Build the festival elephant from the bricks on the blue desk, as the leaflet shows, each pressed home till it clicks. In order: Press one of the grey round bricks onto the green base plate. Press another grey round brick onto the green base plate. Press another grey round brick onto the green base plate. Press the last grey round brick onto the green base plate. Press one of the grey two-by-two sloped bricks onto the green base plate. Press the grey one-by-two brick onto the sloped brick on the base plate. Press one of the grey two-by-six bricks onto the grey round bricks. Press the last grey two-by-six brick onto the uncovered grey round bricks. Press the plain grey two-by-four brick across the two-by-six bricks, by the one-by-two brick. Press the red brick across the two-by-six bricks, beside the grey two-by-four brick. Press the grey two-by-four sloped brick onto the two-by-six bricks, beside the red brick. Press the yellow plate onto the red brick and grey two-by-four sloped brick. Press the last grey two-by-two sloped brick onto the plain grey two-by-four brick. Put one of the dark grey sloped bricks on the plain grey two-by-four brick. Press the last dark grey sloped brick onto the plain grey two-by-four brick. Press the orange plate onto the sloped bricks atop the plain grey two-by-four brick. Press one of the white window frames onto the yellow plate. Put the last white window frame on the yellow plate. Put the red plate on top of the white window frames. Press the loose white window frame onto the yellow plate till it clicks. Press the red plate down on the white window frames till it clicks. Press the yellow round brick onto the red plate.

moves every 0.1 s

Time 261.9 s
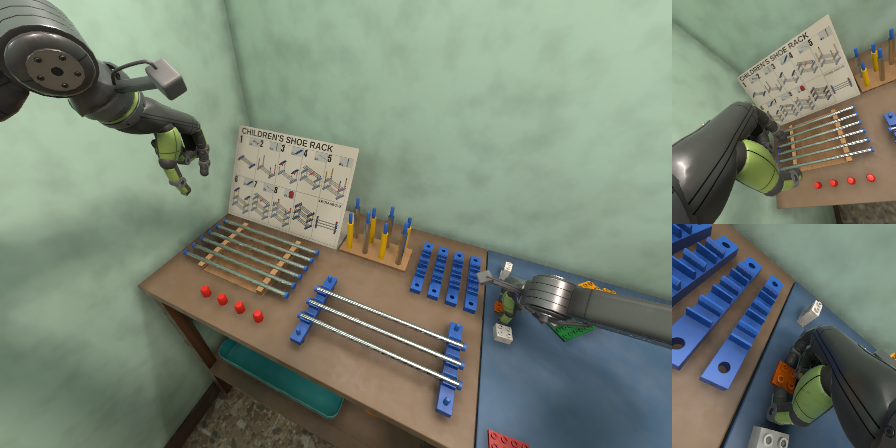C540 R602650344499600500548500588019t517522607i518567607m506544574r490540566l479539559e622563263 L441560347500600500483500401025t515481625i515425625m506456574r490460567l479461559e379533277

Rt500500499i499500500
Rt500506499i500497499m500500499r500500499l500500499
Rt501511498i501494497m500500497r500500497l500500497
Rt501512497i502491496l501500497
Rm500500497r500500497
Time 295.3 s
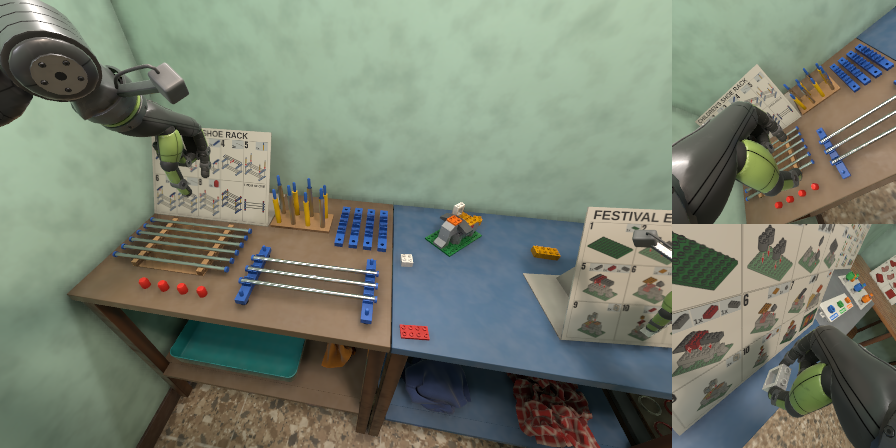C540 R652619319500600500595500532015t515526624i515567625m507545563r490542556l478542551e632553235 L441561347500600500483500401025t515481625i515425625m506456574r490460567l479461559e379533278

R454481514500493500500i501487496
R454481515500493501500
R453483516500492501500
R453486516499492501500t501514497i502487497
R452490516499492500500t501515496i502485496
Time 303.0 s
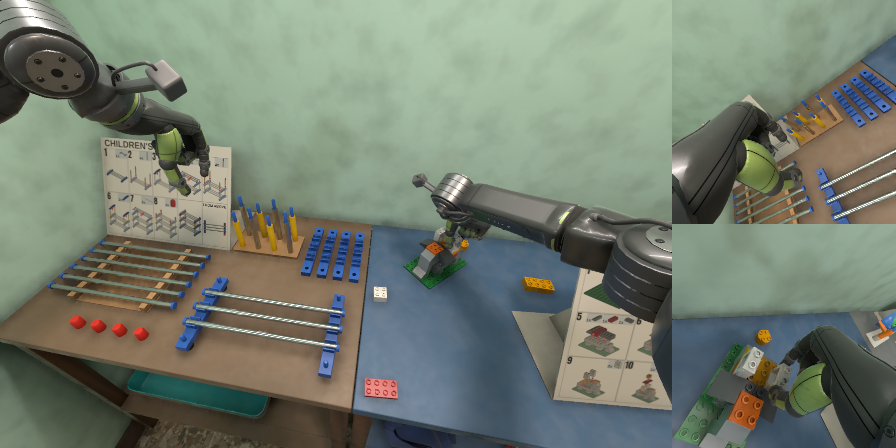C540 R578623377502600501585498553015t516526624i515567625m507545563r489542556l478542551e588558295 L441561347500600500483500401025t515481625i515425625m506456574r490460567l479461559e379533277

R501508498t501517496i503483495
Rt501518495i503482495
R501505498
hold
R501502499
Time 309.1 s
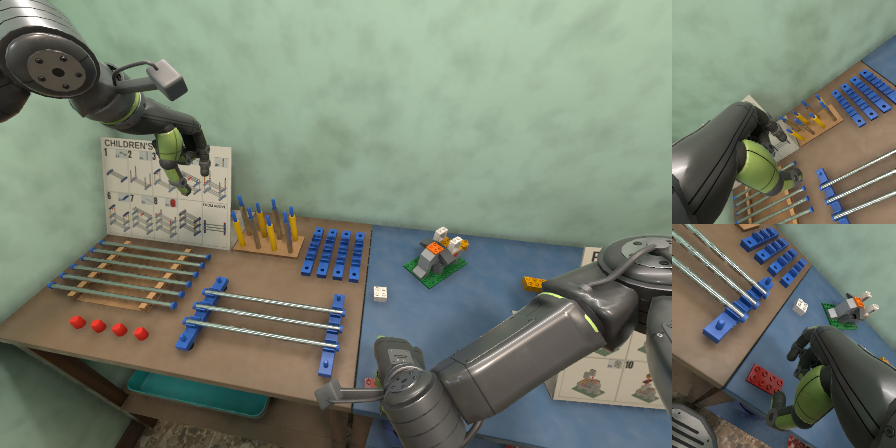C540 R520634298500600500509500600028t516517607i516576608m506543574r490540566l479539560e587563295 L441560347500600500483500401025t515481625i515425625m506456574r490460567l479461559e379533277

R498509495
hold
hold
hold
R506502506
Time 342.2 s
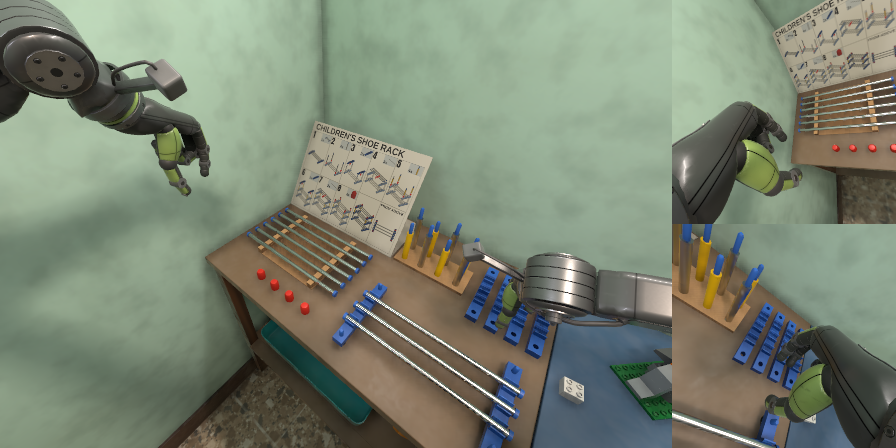C540 R582617322500600500568500574047t515516624i523578625m506578625r490540566l479540559e626550259 L441561347501600500483500401025t515481625i515425625m506456574r490460567l479461559e380533277

hold
hold
hold
hold
hold
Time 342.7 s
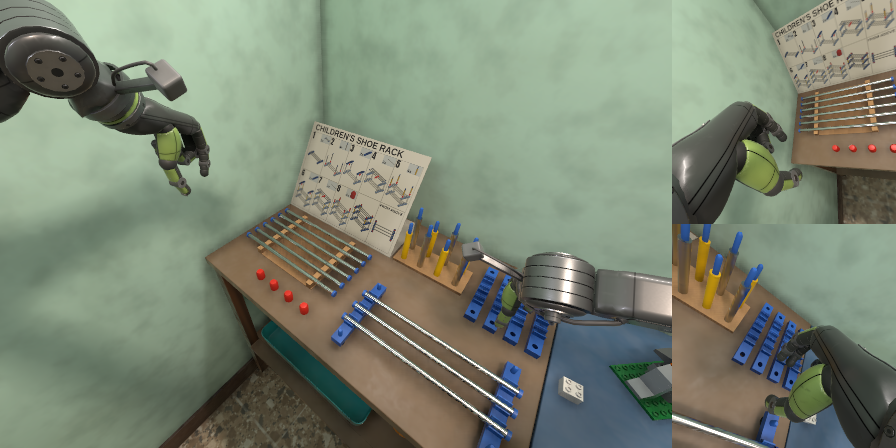C540 R582617323500600500568500574047t515516624i523578625m506578625r490540566l479540559e624550259 L441560347500600500483500401025t515481625i515425625m506456574r490460567l479461559e379533277

hold
hold
R512495499500504500500
R525491499500508500500
R537486498500511500500
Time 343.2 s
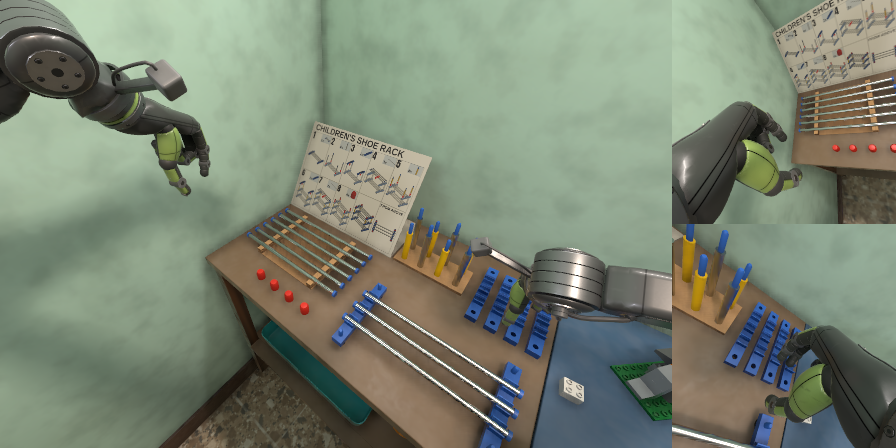C540 R587615323500600500572500570047t515516624i523578625m506578625r490540566l479540559e626549256 L441560347500600500483500401025t515481625i515425625m506456574r490460567l479461559e379533277

R545484497500513500500
R550483497500515500500
R551482497500515499500
R550482495500515499500
R551483493500516499500
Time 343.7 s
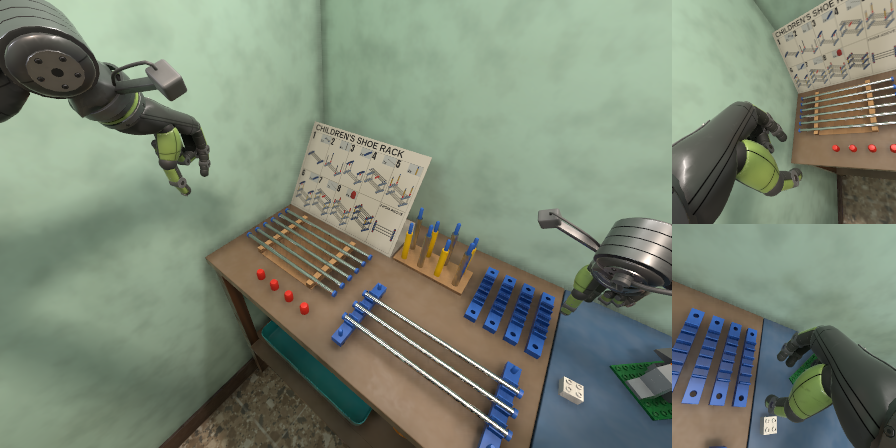C540 R612606321500600500588500548047t515516624i523578625m506578625r490540566l479540559e630549243 L441560347500600500483500401025t515481625i515425625m506456574r490460567l479461559e379533277

R550484491500515500500
R550484489500515500500e504498481
R550485485500515499500e503499483
R549487482500515499500e503502482
R548490479500513499500e503505481
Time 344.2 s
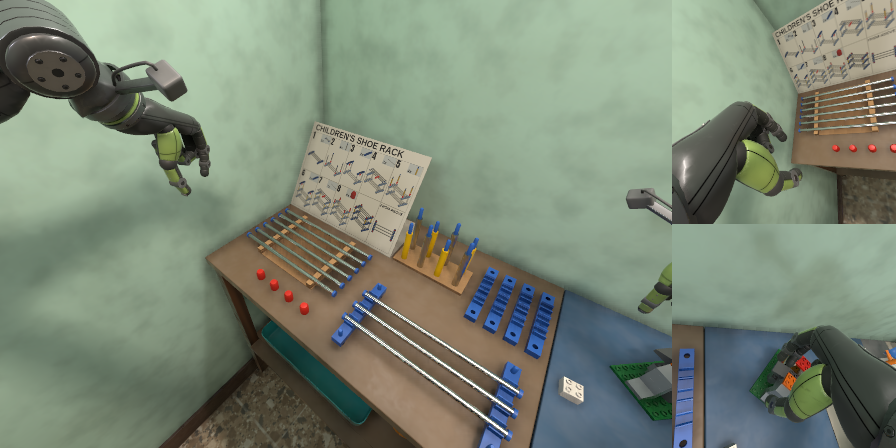C540 R639599314499600500598501522047t515516624i523578625m506578625r490540566l479540559e632550233 L441560347500600500483500401025t515481625i515425625m506456574r490460567l479461559e379533277

R547494477500512499500e502504482
R547501476500511499500
R546507477500510499500
R545515480500507499500
R543522485501505500500
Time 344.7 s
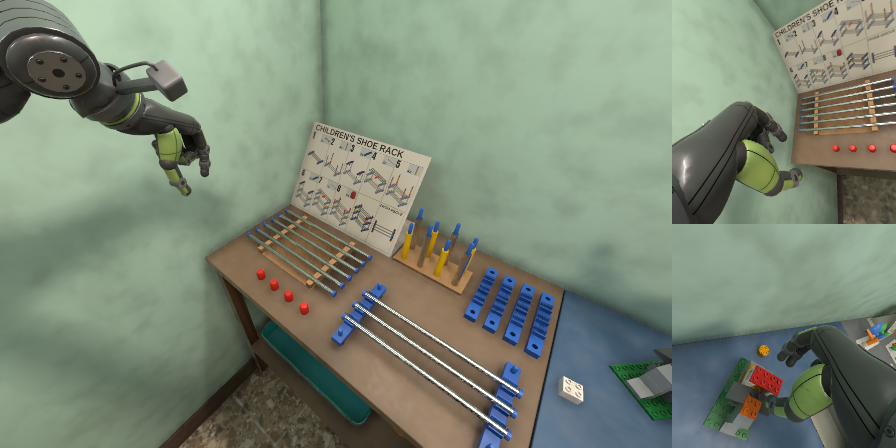C540 R665601303500600500600501503047t515516624i523578625m506578625r490540566l479540559e633553225 L441560347500600500483500401025t515481625i515425625m506456574r490460567l479461559e379533278

R542530490
R539535494500501499500
R534539498500499499500
R531540501
R526538502
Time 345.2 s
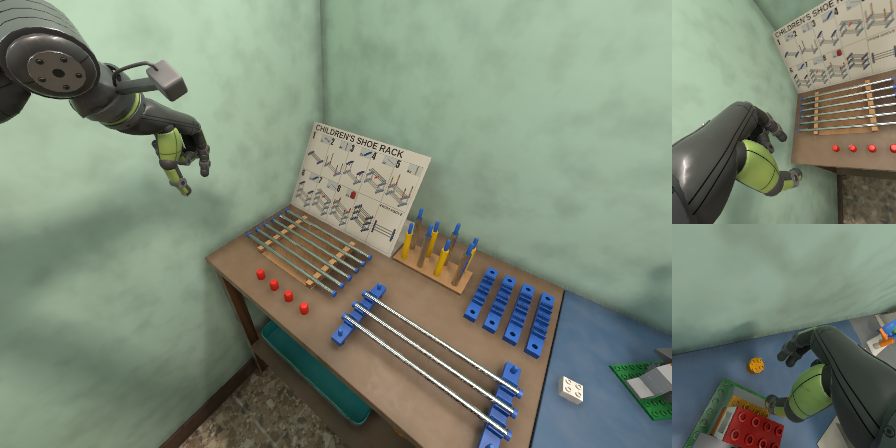C540 R685621300499600500600501501047t515516624i523578625m506578625r490540566l479540559e633555229 L441560347500600500483500401025t515481625i515425625m506456574r490460567l479461559e378533278

R520535503501498499500
R512528502
R505519501e499503512
R500509501
R499501501500500500500
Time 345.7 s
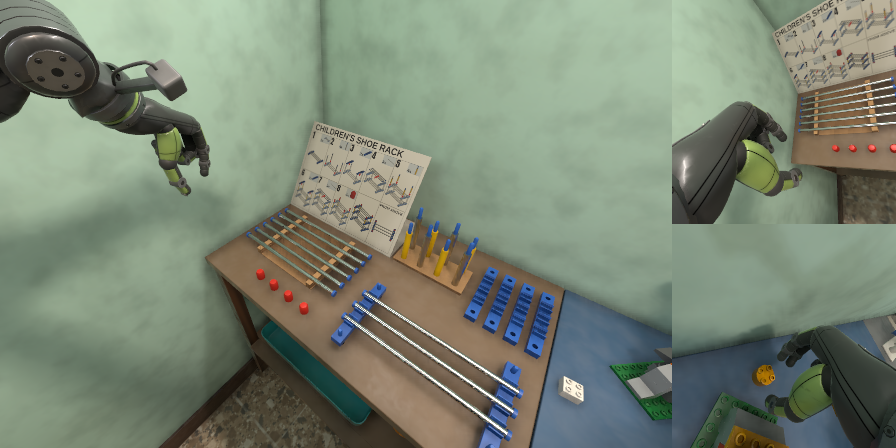C540 R692634301500600500600500503047t515516624i523578625m506578625r490540566l479540559e632558237 L441560347500600500483500401025t515481625i515425625m506456574r490460567l479461559e378533277

R498499500
hold
hold
hold
R498498499
hold
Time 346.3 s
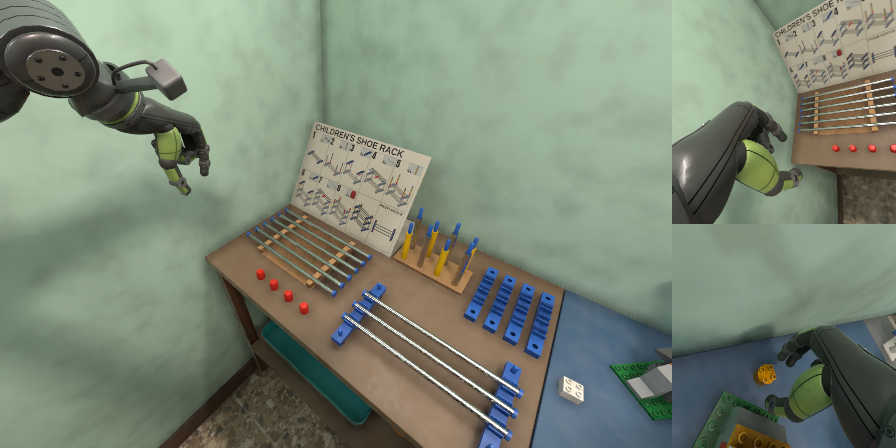C540 R692634301500600500600500503047t515516624i523578625m506578625r490540566l479540559e632558237 L441560347500600500483500401025t515481625i515425625m506456574r490460567l479461559e378533277

hold
hold
R503501503
R507505506
R505507504500501499500
R501508501
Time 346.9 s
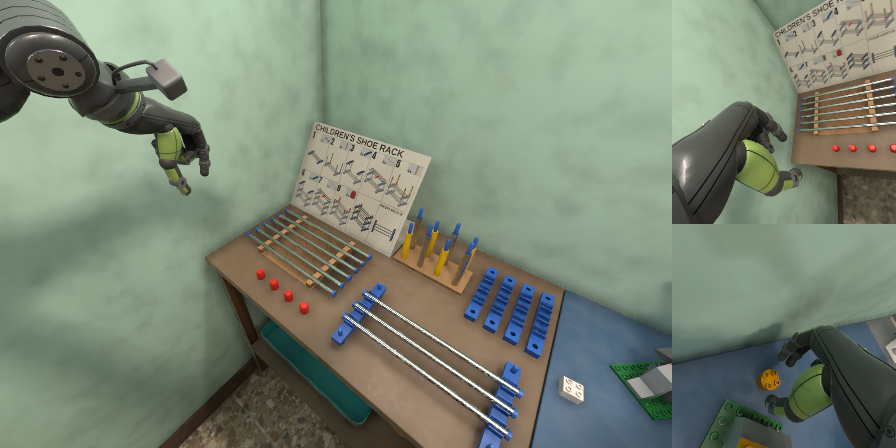C540 R694636302500600500600500503047t515516624i523578625m506578625r490540566l479540559e631559241 L441560347500600500483500401025t515481625i515425625m506456574r490460567l479461559e379533277

R500511499
R499513499
R499511499
R499508499
R499504499
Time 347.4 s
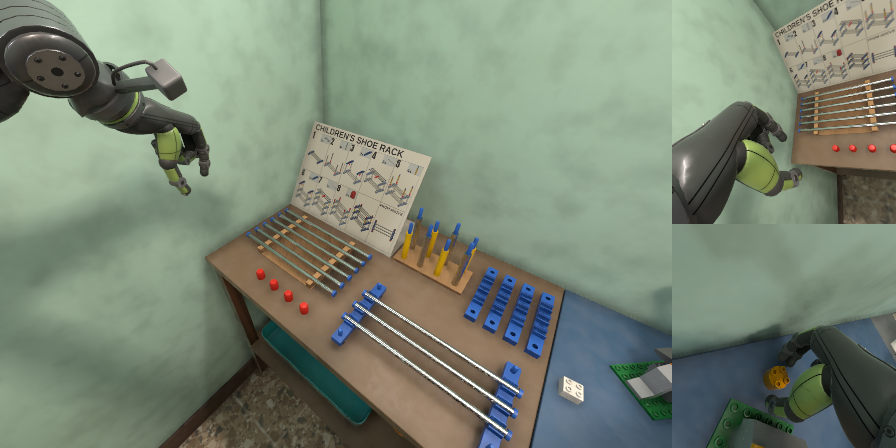C540 R694642302500600500600500502047t515516624i523578625m506578625r490540566l479540559e630562244 L441560347500600500483500401025t515481625i515425625m506456574r490460567l479461559e378533277

R499502499
hold
hold
hold
Rt500512500i500489500m500489500
hold
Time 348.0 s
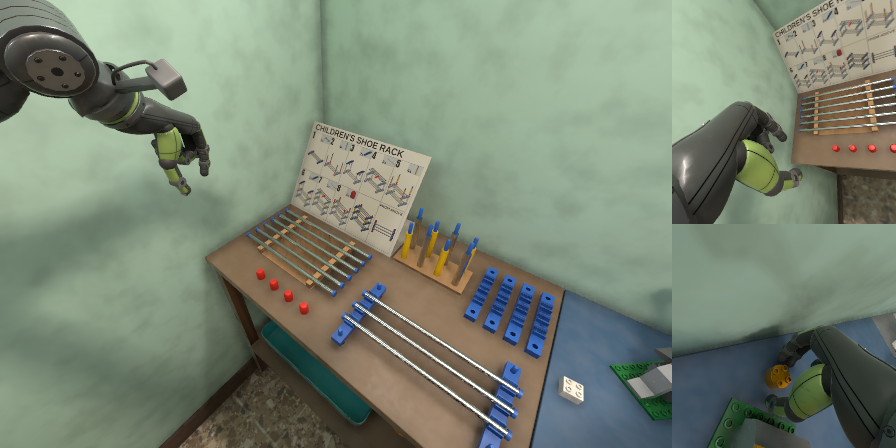C540 R694643302500600500600500502042t515518624i524575625m506575625r490540566l479540559e630562244 L441560347500600500483500401025t515481625i515425625m506456574r490460567l479461559e378533277

Rt500504500i500495500m500496500
Rt500508498i500497499m500497499r500500499
Rt501518495i499492498m499493497r500500497l500500498
Rt503528490i499487496m499487495
R499493499t503526491i498486496m499487495r500500497l501500497
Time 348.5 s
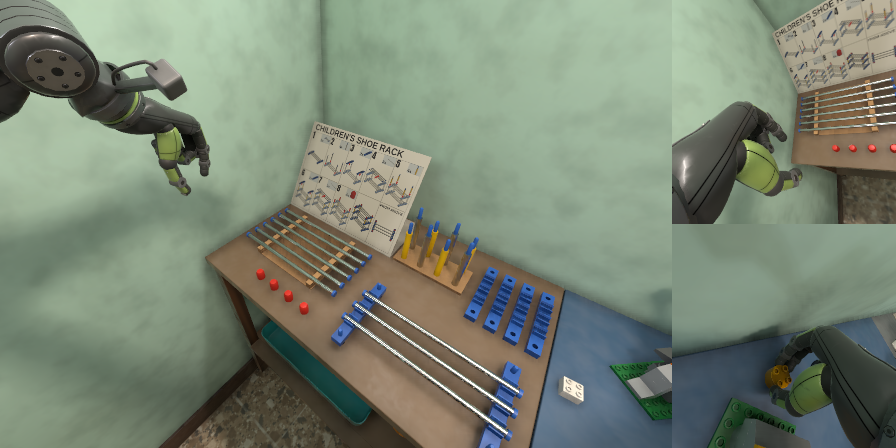C540 R694643302500600500600500502024t515529623i524568625m506568624r491540564l478540558e630562244 L441560347500600500483500401025t515481625i515425625m506456574r490460567l479461559e379533277

R499484500r500500497
R496472499500502500500t502523493l501501498
R491463498500506500500t502521493i499488497m500489496r499500497l500500498
R484459497500511500500t502520494m501490497l500500498
R478461497500515500500t501518494i499490497m501491497r500500497l500500498
